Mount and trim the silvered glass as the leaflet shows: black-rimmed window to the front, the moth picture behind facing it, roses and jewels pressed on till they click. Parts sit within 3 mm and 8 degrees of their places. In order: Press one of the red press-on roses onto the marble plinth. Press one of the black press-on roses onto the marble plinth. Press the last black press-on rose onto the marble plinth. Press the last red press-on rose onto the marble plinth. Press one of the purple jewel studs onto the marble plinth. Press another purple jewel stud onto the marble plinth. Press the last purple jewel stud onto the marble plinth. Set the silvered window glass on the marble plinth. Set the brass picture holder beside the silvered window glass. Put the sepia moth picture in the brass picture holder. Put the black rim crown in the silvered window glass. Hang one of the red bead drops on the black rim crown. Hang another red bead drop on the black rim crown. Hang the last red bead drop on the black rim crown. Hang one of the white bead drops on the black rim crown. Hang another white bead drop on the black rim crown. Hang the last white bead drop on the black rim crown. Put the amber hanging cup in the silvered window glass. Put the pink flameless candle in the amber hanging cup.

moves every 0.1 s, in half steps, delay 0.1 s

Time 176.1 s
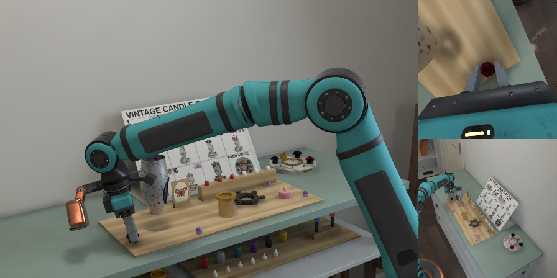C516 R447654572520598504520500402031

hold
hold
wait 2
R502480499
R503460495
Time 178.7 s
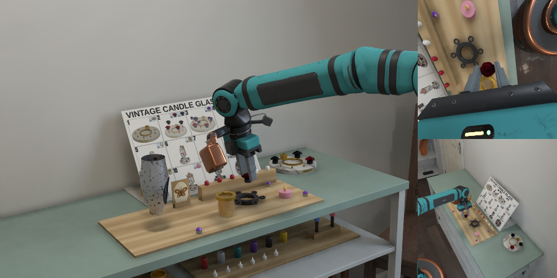C516 R525633617517598510552499415031

R584502630502506499500
R581504633502506499500
R577506634502508499500
R576510637501508498500
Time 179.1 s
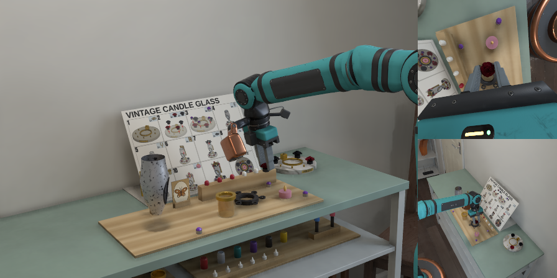C516 R539633640517598509549500413031

R574512637501508498500
R570516638501508498500
R566518639502510499500
R562522640502510499500
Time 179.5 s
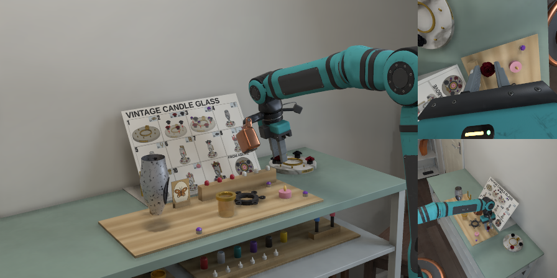C516 R552636664518598508545499411031

R559526635502510499500
R555528628502510499500
R545530610502508499500
R536528590502506499500
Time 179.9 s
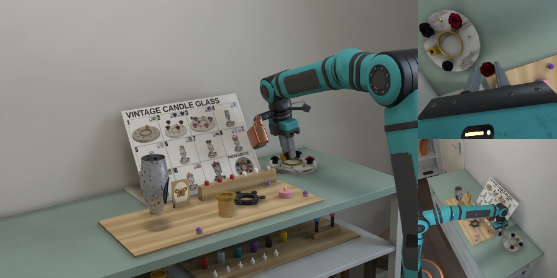C516 R561641687519598507540499408031

R523526560502504499500
R513522538502504499500
R505512517
R502506506
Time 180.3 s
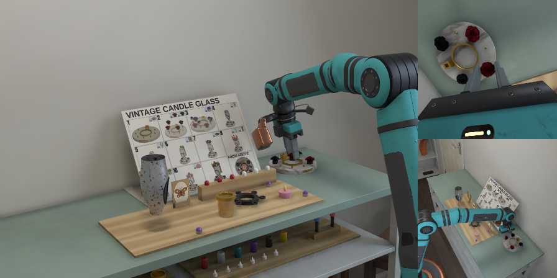C516 R565645698519598507537500407031

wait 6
R499496498
hold
hold
R499498498
